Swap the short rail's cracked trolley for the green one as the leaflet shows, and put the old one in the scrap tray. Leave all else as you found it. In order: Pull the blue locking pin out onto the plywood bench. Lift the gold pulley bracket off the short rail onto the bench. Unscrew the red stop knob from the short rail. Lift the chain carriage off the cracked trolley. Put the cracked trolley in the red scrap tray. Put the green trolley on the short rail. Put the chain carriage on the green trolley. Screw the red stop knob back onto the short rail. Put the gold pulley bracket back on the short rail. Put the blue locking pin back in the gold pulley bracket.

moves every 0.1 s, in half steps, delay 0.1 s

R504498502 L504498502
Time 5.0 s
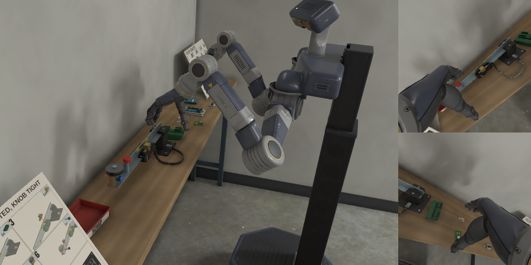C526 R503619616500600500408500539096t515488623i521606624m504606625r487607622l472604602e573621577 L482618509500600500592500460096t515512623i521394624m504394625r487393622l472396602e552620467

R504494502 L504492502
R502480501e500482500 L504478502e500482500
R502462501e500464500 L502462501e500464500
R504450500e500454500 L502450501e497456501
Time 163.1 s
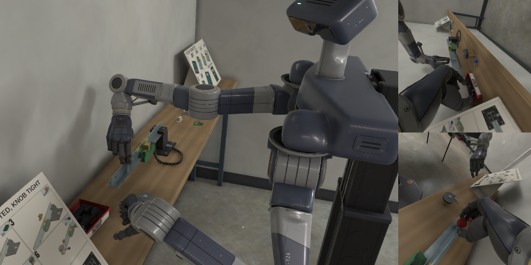C526 R447646498500600500511500401023t515526624i524565625m506563625r490540566l479539560e509591493 L460652421431571517478502403021t515478624i515429625m507456574r490460566l479461559e547647355

R504500502500516500500t502520494i498492497m499492496
R504498502500552500500t502518495i499492498m500492497r500500497l501500497
R503498499500576500500i499491498m500491497r500500497l501501498
R504498497500590500500l501501498e530488414
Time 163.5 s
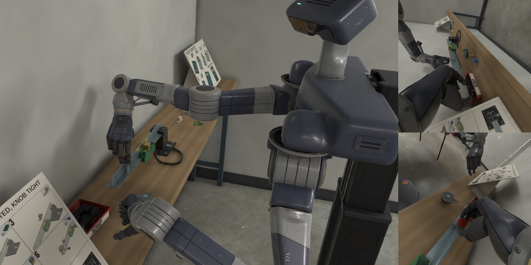C526 R448646499500600500495500400019t515530624i524565625m506563624r490540563l479539557e510591488 L460652422431571517478502403021t515478624i515429625m507456574r490460566l479461559e547647355

R503498499500602500500r500500497l500500498
R503500499500606500500l500500498e547492407
R503500499502608501500r500501497l500500498
R503500499503608499500e563502411 Le497498501
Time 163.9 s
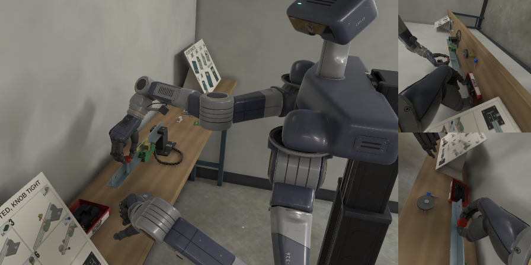C526 R448646499500600500429500429019t514529624i524564625m506562625r490540560l479540554e518589468 L460652421431571517478502403021t515478624i515429625m507456574r490460566l479461559e547647355

R503500499501608498500r500501498l500501498
R501500498500598500500e560506439 Le496500498
R501500498502586501500r499501499e548508453
R501500498502582501500
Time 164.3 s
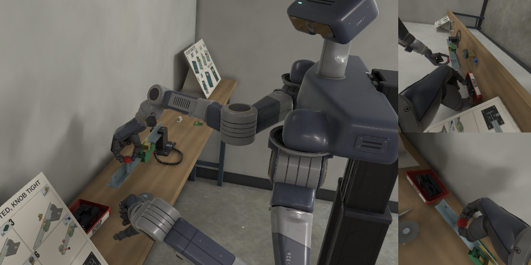C526 R448646499501600500400501500019t514529624i524564625m506562625r491541557l479541552e531590452 L460652421431571517478502403021t515478624i515429625m507456574r490460566l479461559e547646355

R501500498502580501500
R501500498502578501500t504518495r500501499l500501499
R500500500501578498500e504540502
R498500499501582498500
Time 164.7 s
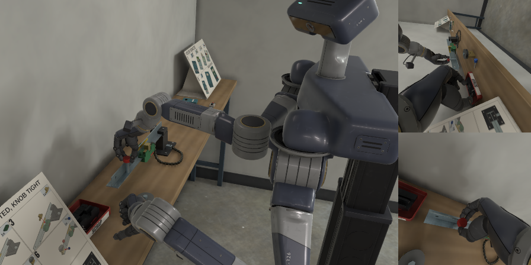C526 R448646499500600500417500556019t514529624i524564625m506563625r490542557l478541551e538597447 L460652421431571517478502403021t515478624i515429625m507456574r490460566l479461559e547646355

R500500500501584498500
R500500500502570501500
R499500502502548501500
R499500502500526500500
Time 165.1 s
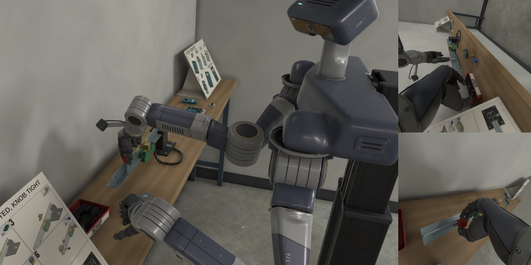C526 R448646499500600500462500592019t514529624i524564625m506563625r490543556l478542550e534603451 L460652421431571517478502403021t515478624i515429625m507456574r490460566l479461559e547647355

hold
hold
R499500502501494498500t503515496i499494498m500494498
R500500500501482498500t501506498i500498499m500498499
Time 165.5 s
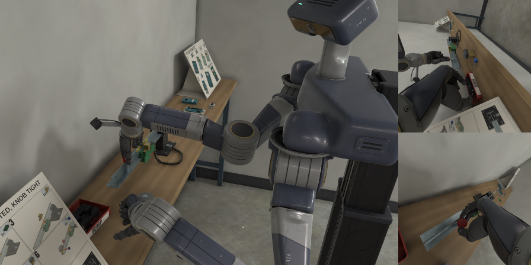C526 R448646499500600500473500596019t514529624i524563625m506563625r490543556l478542550e532603453 L460652421431571517478502403021t515478624i515429625m507456574r490460566l479461559e547647355

R500500500500450500500t500499500i500501500m500501500
R498500499499420502500t500498500i500502500m500502500e532488470
R500500500500412500500t500497500i500503500m500503500
R504498502500416500500t500497500i500504500m500503500
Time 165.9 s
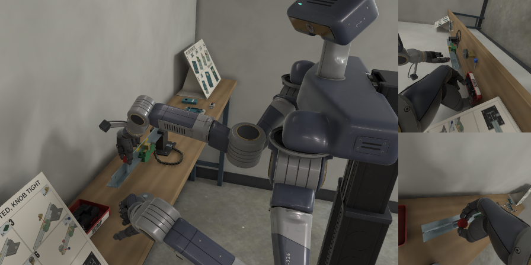C526 R448646498500600500441500581023t514527624i524565625m506565625r490543556l478542550e536603449 L460652421431571517478502403021t515478624i515429625m507456574r490460566l479461559e547647355

R504498502500420500500i500502500
R504500502502420501500t500498500i500501500m500503500r500499502l500499501
R504500502502418501500i500501500r500499504l500499503
R504498502500416500500l501498506
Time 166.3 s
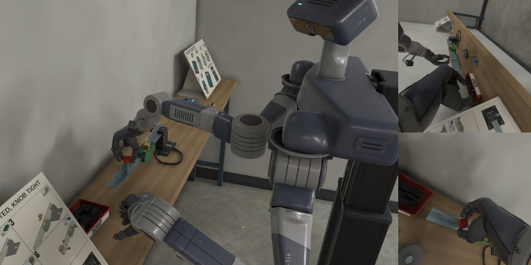C526 R448646498501600500406501533029t514524624i524568625m506568625r490542556l478542551e536595448 L460652421431571517478502403021t515478624i515429625m507456574r490460566l479461559e547647355

R504498502500406500500t501500500m500501500r500499506l500499504
R502498501499398502500i500501500
R502500501497392501500r500500503l500500502e434486581
R504500502498390499500r500500502
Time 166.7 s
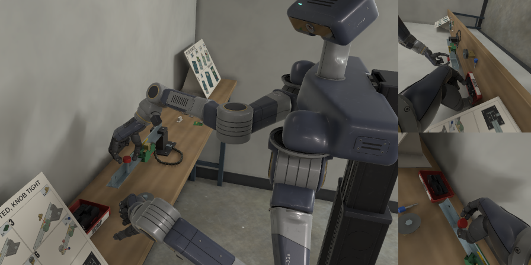C526 R448646498500600501410500456031t515524624i524569625m506570625r490541563l478540556e522590462 L460652421431571517478502403021t515478624i515429625m507456574r490460566l479461559e547647355

R504496502498388499500r500500502
R505498503498390499500t500504500i500497500m500495500r500499502l501499503e450508602
R505500503498398499500
R505500503500406500500t500504500
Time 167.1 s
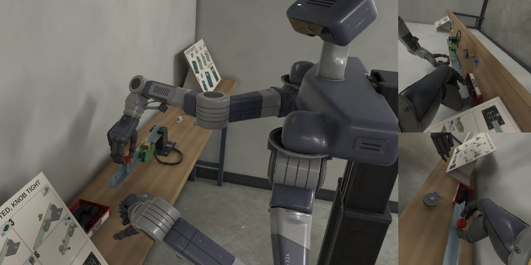C526 R447646498499600500462500408029t515525624i524569625m506569625r490540565l478540558e513591478 L460652421431571517478502403021t515478624i515429625m507456574r490460566l479461559e547647355

R508502502501432498500t500499500i500497500m500496500
R506500501499468497500i500497500
R504498500498488499500m500500501
Rt500501500m500499500
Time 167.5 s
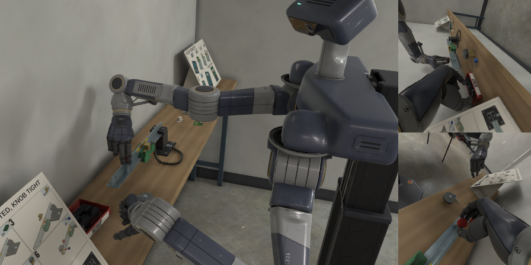C526 R448646498500600500511500401024t515526624i524565625m506564625r490540566l479539560e509593492 L459652422431571517478502403021t515478624i515429625m507456574r490460566l479461559e547647355

R504500502500522500500t501508499i499499500m500497499r500500499l500500499
R503500504500556500500t501514497i499496499m500493497r500500497l500500497e513490441
R504498502502578501500t501516495i499494498m500492496l501500497
R504498500502594501500t502515496i499492498m500491497r500500497
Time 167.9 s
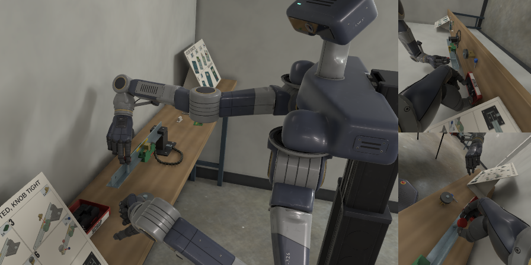C526 R448646499500600500493500400021t515528624i524565625m506563625r490540565l479539559e510592487 L460652422431571517478502403021t515478624i515429625m507456574r490460566l479461559e547647355

R503498499500602500500t503517495i499491497m499491496r500500497l501501497e544490405
R503498499500606500500
R503498499500608500500t504519494m499490496r500500497e557496410
R503498499500608500500r500500497l500500498
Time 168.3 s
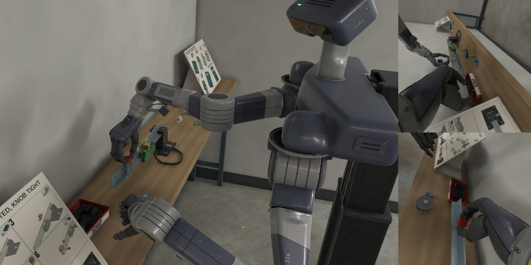C526 R448646499500600500427500431019t514529624i524563625m506562625r490540561l479540555e519590467 L460652421431571517478502403021t515478624i515429625m507456574r490460566l479461559e547647355

R503498499502602501500e563512425
R501498498502584501500i498491498r500501498l500500498
R501498498502566501500
R501498498500556500500
